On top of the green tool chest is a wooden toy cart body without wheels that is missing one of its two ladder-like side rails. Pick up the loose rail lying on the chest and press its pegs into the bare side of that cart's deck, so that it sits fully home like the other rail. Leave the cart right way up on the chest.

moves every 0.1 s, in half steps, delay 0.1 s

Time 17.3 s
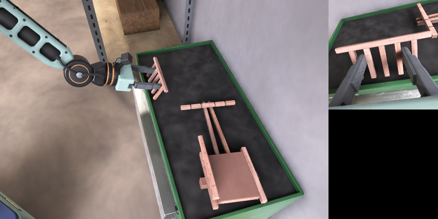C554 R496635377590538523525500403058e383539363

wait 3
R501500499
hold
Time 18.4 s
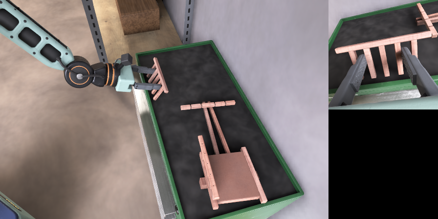C554 R496636377590538524526500403058e383539363

R491502497e513488504
R487504499e510490504
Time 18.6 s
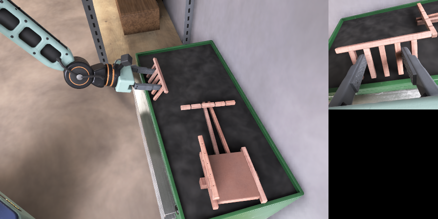C554 R496636377589537524526500404058e385538363

R487504499e506492503
R489502497e500496503
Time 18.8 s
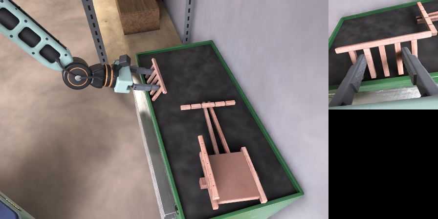C554 R494636377589538524526500404058e385537364

R491500497499500504500
R493500496499502510500
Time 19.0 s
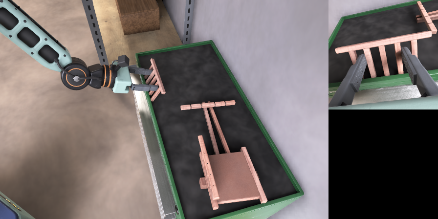C554 R494636376589538524526500403058e385536364

R491502497496500516500
R491500497496500518500
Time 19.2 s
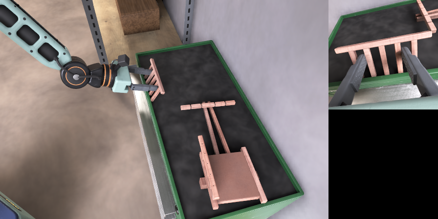C554 R493636376588541524526500403059e386534365

R491500497495500520500
R491500497495500520500
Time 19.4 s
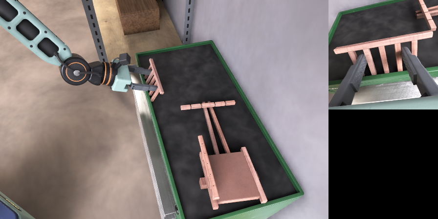C554 R493636376586545523526500403059e386533366

R491500497495500520500
R491498497495500520500
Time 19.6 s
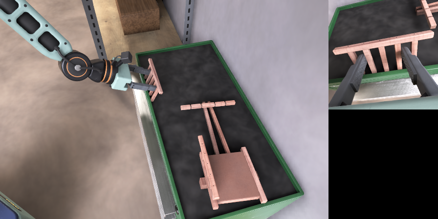C554 R492636376582552523526500403059e388528368

R491498497493500521500
R491498497493500521500
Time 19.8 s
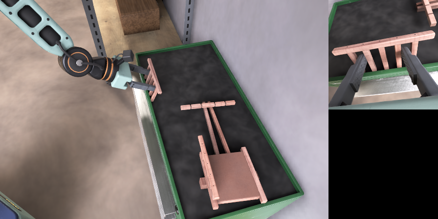C554 R491636376580556522526500403059e389526368

R491498497495500523500
R491498497496500521500
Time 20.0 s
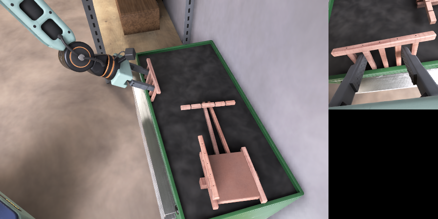C554 R491636376576561521526500403059e392522369

R491498497495500520500e535456501
R491498497496500518500e528464500
